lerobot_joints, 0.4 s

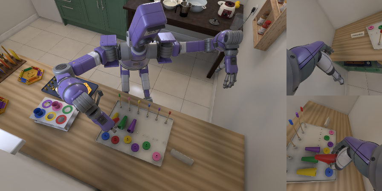R joints 136 55 -84 88 106 -79 -1, 559 -214 180, -25 2 -97, 75 64 -18, 34, tips 14 21 125, 24 68 125, 6 71 125, -10 43 56. L joints 136 91 -54 106 93 -98 16, 412 440 301, 0 0 -100, -100 0 0, 96, tips 15 12 123, 21 -106 124, 4 -106 125, -13 -107 122. Torso joints 264. Base. Camera 904 -128 944, -55 13 -83, 15 99 5
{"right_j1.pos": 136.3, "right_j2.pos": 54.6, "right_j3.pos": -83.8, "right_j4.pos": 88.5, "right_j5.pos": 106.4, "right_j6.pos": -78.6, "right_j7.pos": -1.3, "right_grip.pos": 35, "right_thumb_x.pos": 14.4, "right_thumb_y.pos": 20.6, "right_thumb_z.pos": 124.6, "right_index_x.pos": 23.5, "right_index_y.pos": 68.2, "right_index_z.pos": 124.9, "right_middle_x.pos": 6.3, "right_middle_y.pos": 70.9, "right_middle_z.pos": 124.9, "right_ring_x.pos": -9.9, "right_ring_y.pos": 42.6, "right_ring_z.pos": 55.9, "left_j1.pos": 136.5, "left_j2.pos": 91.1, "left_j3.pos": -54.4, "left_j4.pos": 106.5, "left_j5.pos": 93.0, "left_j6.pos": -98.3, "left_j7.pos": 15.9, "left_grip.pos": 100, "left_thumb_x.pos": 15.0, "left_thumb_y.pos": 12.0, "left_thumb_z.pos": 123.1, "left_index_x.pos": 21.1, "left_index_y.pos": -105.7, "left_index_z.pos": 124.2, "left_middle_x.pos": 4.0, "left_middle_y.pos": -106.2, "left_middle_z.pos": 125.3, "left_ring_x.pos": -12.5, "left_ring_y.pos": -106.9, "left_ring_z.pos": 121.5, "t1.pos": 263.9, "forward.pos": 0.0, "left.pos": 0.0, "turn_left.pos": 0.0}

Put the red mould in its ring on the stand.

{"right_j1.pos": 141.9, "right_j2.pos": 66.6, "right_j3.pos": -86.5, "right_j4.pos": 99.8, "right_j5.pos": 92.4, "right_j6.pos": -81.6, "right_j7.pos": 2.7, "right_grip.pos": 20, "right_thumb_x.pos": 15.4, "right_thumb_y.pos": 34.5, "right_thumb_z.pos": 122.2, "right_index_x.pos": 22.7, "right_index_y.pos": 61.5, "right_index_z.pos": 123.3, "right_middle_x.pos": 6.1, "right_middle_y.pos": 64.2, "right_middle_z.pos": 123.2, "right_ring_x.pos": -9.9, "right_ring_y.pos": 42.7, "right_ring_z.pos": 55.8, "left_j1.pos": 136.3, "left_j2.pos": 91.2, "left_j3.pos": -54.5, "left_j4.pos": 106.6, "left_j5.pos": 93.0, "left_j6.pos": -98.1, "left_j7.pos": 15.9, "left_grip.pos": 100, "left_thumb_x.pos": 15.0, "left_thumb_y.pos": 12.0, "left_thumb_z.pos": 123.1, "left_index_x.pos": 21.1, "left_index_y.pos": -105.7, "left_index_z.pos": 124.2, "left_middle_x.pos": 4.0, "left_middle_y.pos": -106.2, "left_middle_z.pos": 125.3, "left_ring_x.pos": -12.5, "left_ring_y.pos": -106.9, "left_ring_z.pos": 121.5, "t1.pos": 264.8, "forward.pos": 0.1, "left.pos": 0.1, "turn_left.pos": 0.0}
